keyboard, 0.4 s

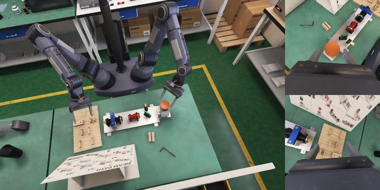R -408 874 359, 0 84 -55, -78 -34 -52, 90. L 95 885 456, -40 81 -42, -72 0 69, 72. Base. Camera 1049, -5 87 49, 100 6 0

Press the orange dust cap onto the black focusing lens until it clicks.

L> d27 r54 w28 z18
